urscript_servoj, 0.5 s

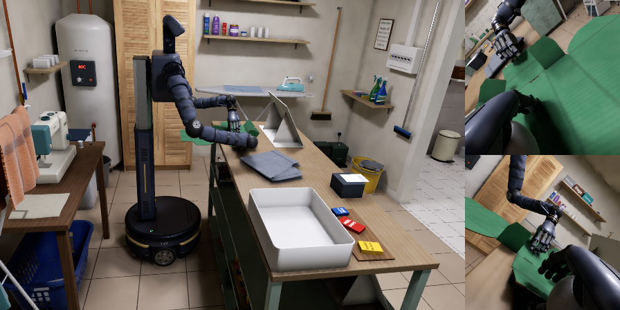R joints 19 45 -23 70 122 -84 -100, 452 -261 31, 2 58 -81, 1 81 58, 44, tips 15 18 125, 21 77 125, 4 77 125, -12 77 122, -28 79 109. L joints 23 16 -33 96 57 -81 -52, 451 24 14, 2 -4 -100, -2 100 -4, 96, tips 15 15 122, 21 -106 124, 4 -106 125, -13 -107 122, -28 -104 102. Torso joints 781. Base. Camera 2 -2078 769, 20 90 -40, 98 -19 7
servoj([0.3258, 0.7804, -0.4010, 1.2266, 2.1356, -1.4682, -1.7474]) # right
rq_move(138) # right
set_thumb([0.015, 0.018, 0.125]) # right
set_index([0.021, 0.077, 0.125]) # right
set_middle([0.004, 0.077, 0.125]) # right
set_ring([-0.012, 0.077, 0.122]) # right
set_little([-0.028, 0.079, 0.109]) # right
servoj([0.4050, 0.2752, -0.5822, 1.6728, 0.9902, -1.4169, -0.9027]) # left
rq_move(0) # left
set_thumb([0.015, 0.015, 0.122]) # left
set_index([0.021, -0.106, 0.124]) # left
set_middle([0.004, -0.106, 0.125]) # left
set_ring([-0.013, -0.107, 0.122]) # left
set_little([-0.028, -0.104, 0.102]) # left
set_torso([0.781])
set_base([0.000, 0.000, 0.0000])

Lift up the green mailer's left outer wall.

servoj([0.3254, 0.6866, -0.4440, 1.2825, 2.1490, -1.3767, -1.7125]) # right
rq_move(133) # right
set_thumb([0.015, 0.016, 0.125]) # right
set_index([0.021, 0.077, 0.126]) # right
servoj([0.3931, 0.2704, -0.5853, 1.6138, 0.9931, -1.3903, -0.9417]) # left
rq_move(14) # left
set_thumb([0.015, 0.008, 0.123]) # left
set_middle([0.002, -0.103, 0.127]) # left
set_torso([0.780])
